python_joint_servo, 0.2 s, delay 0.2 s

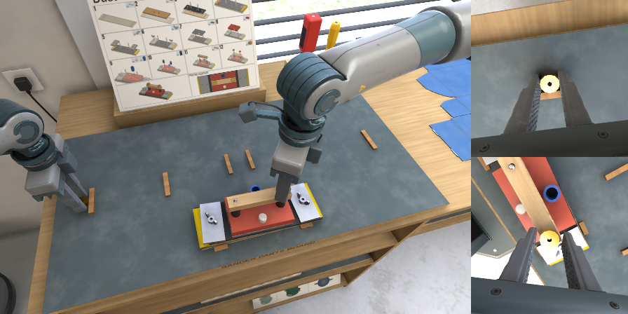R joints 85 25 -95 127 -97 87 50, 433 -56 126, -1 0 -100, 79 -61 0, 37. L joints 82 59 -102 100 82 -72 -47, 576 393 34, 0 0 -100, 100 0 0, 27. Torso joints 767. Base. Camera 161 124 632, 59 -16 -79, -26 -96 0
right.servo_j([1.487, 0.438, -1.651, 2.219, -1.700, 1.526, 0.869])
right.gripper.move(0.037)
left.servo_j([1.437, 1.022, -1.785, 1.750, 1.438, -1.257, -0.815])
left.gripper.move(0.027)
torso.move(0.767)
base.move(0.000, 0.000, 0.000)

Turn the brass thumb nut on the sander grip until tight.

right.servo_j([1.512, 0.433, -1.697, 2.219, -1.705, 1.485, -0.175])
left.servo_j([1.428, 1.019, -1.788, 1.745, 1.433, -1.247, -0.815])
left.gripper.move(0.015)
torso.move(0.773)
